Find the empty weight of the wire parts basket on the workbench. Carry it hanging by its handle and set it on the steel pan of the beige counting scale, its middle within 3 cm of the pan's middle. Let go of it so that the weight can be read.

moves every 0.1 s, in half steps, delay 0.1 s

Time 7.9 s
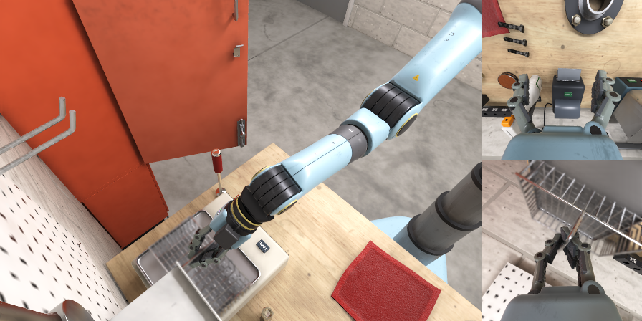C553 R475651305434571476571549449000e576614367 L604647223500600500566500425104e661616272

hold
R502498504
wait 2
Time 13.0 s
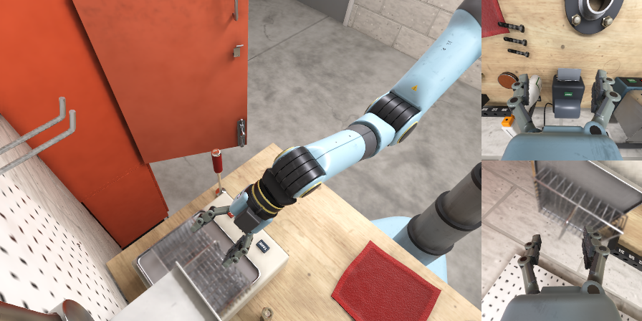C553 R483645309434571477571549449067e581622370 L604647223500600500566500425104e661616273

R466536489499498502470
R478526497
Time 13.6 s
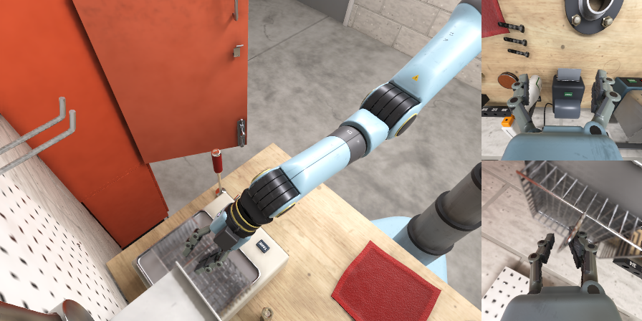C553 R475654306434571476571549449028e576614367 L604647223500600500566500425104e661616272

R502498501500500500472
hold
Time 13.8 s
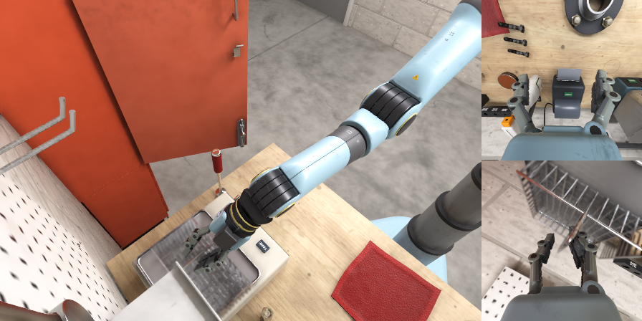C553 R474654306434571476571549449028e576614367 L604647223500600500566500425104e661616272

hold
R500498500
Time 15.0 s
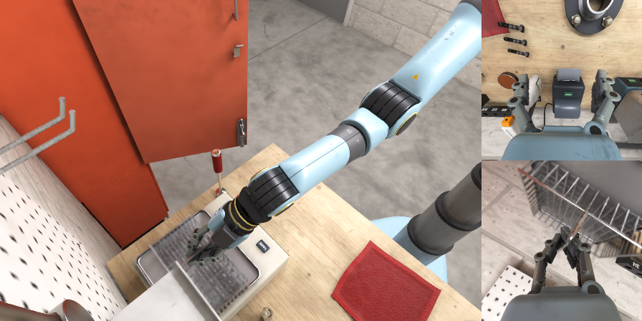C553 R473653307432570478570551449000e576613367 L604647223500600500566500425104e661616272

R495506507
R499510504
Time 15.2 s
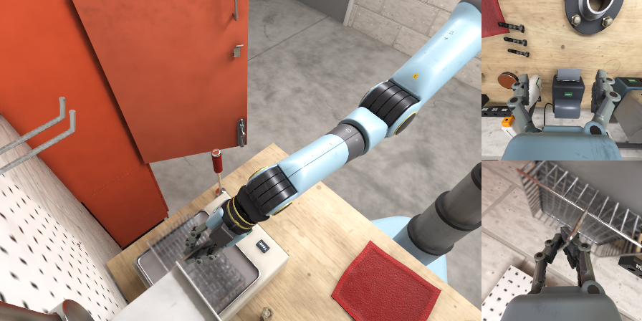C553 R472653308432570479569552449000e575613367 L604647223500600500566500425104e661616272

R502510501
R502510501
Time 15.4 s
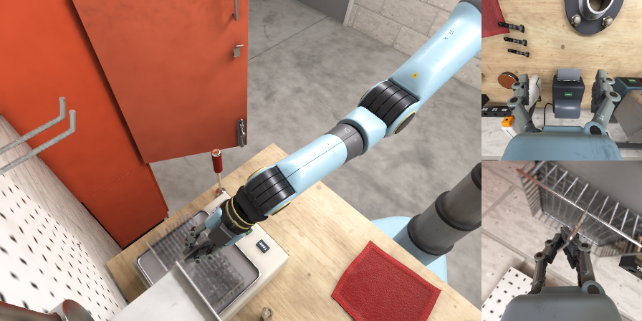C553 R472654308432570479569552449000e575613367 L604647223500600500566500425104e661616272

hold
hold
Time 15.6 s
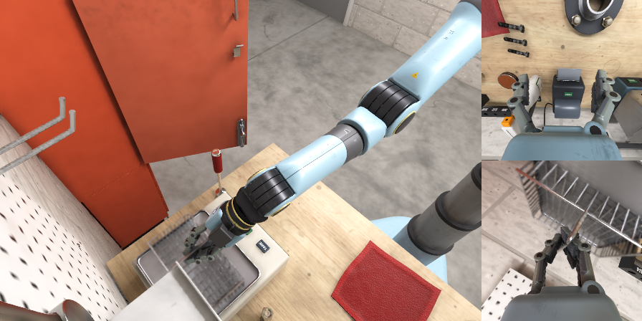C553 R472655308432570479569552449000e575612367 L604647223500600500566500425104e661616272

hold
R502500501502500501518
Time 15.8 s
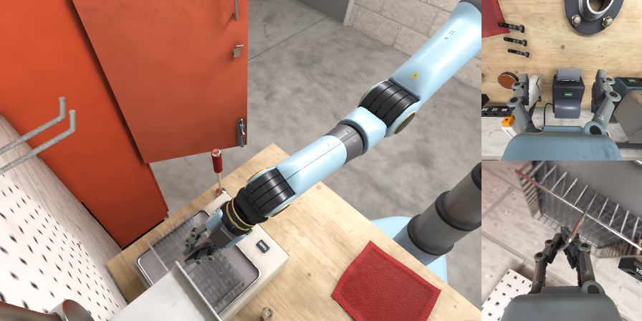C553 R472655308432570479569552449000e575613367 L604647223500600500566500425104e661616272

hold
hold
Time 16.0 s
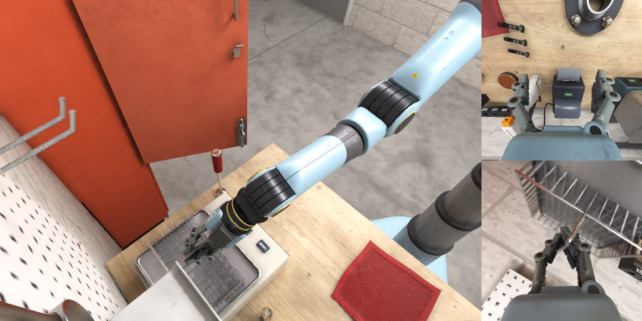C553 R472655308431570479569552449000e575613367 L604647223500600500566500425104e661616272

hold
hold
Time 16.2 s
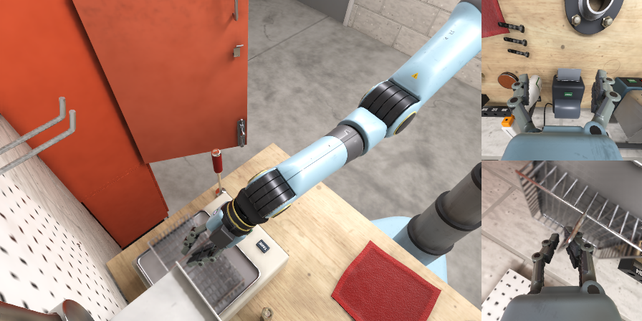C553 R472656308431570479569552449017e575613367 L604647223500600500566500425104e661616272

hold
R502496501500500500520
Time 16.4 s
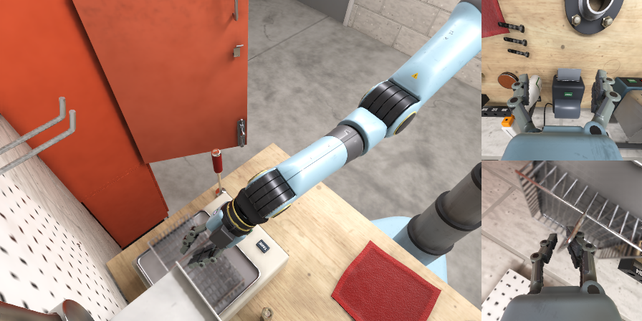C553 R472656308431570479569552449018e575613367 L604647223500600500566500425104e661616272

R510488502
R520478507498500499539
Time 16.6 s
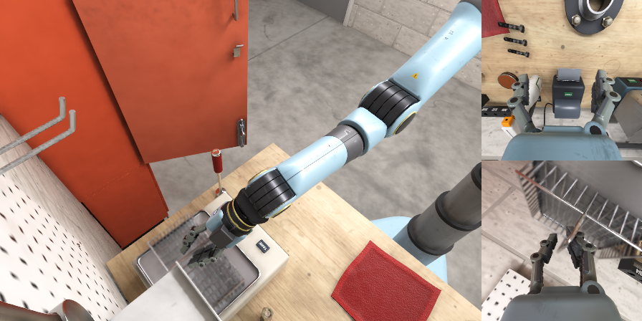C553 R472655308431570479569552449019e575613367 L604647223500600500566500425104e661616272

R537462514
R552448524500502500537
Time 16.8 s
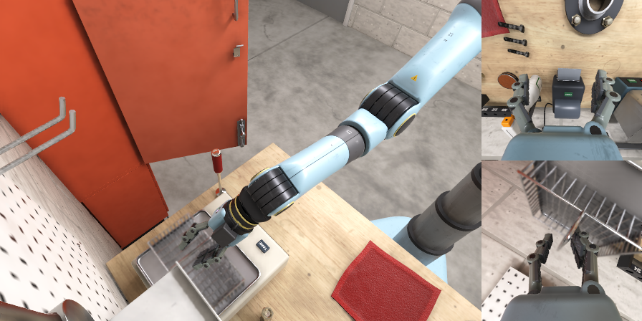C553 R474653309432570479569552449041e577616368 L604647223500600500566500425104e661616272

R567436537
R572432548500500500529
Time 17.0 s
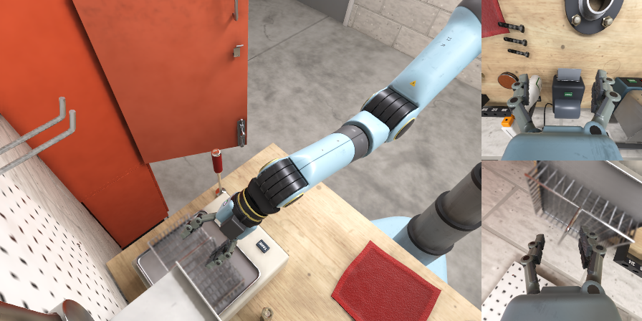C553 R479648311432570479569552449069e580621370 L604647223500600500566501425104e661616272

R565438553
R553448549501500498520
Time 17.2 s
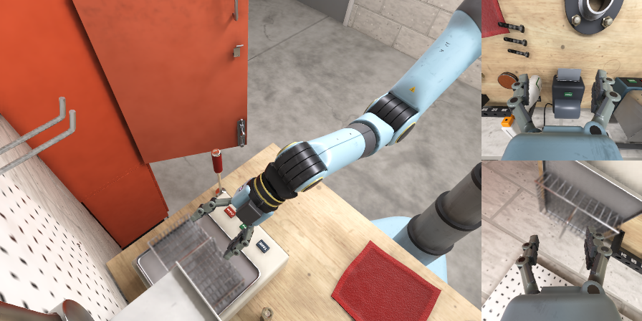C553 R486642315431570479569552449084e584628374 L604647223500600500566501425104e661616272

R539464539501502498500
R525476527
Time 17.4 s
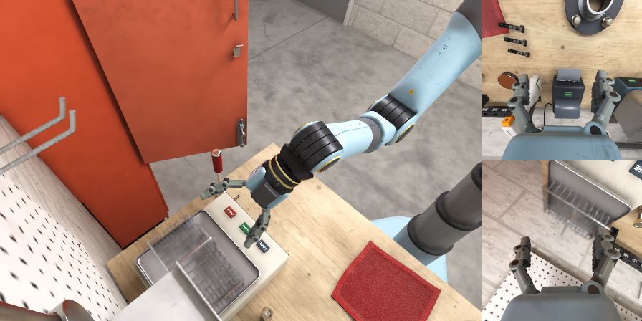C553 R492636320432570478569552449104e586631377 L604647224500600500566501425104e661616272

R512488514
hold
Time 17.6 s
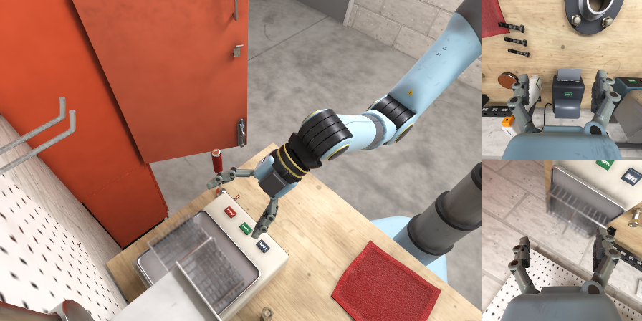C553 R495633323432570479569552449104e587633379 L604647223500600500566501425104e661616272

hold
hold
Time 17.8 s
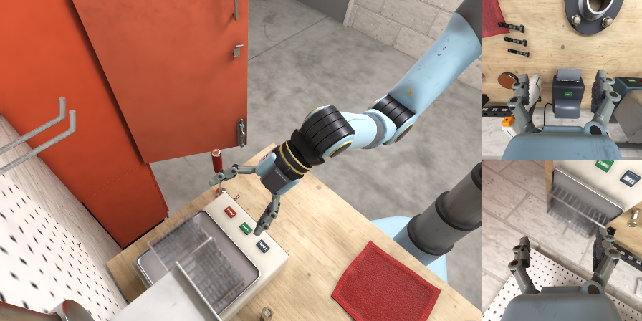C553 R495633323432570479569552449104e587633379 L604647223500600500566500425104e661616272

hold
hold
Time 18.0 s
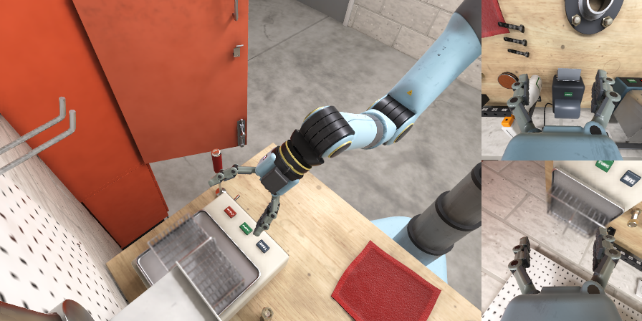C553 R495633323432570479569552449104e587633379 L604647223500600500566500425104e661616272

hold
hold
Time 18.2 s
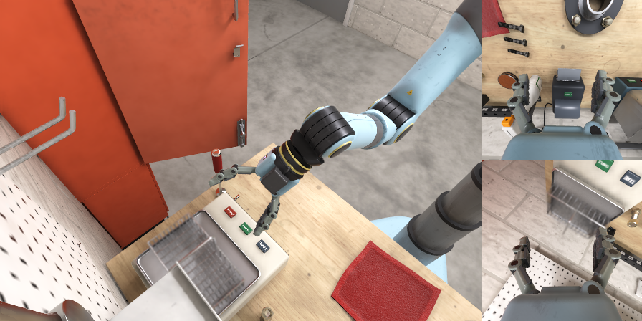C553 R495633323432570479569552449104e587633379 L604647223500600500566500425104e661616272

hold
hold
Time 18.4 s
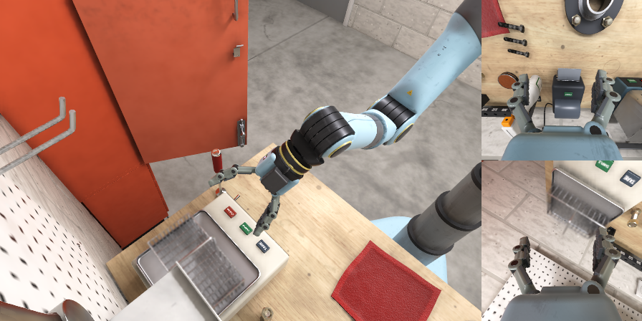C553 R495633323432570479569552449104e587633379 L604647223500600500566500425104e661616272

hold
hold
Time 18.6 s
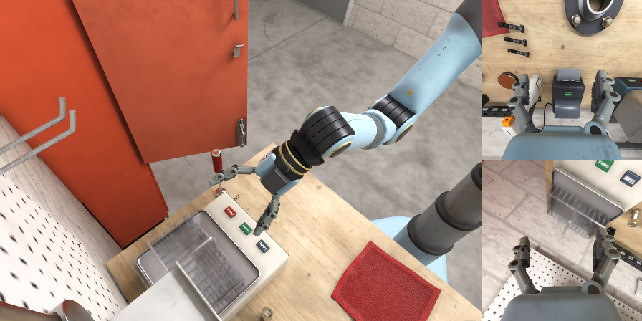C553 R495633323432570479569552449104e587633379 L604647223500600500566500425104e661616272

done
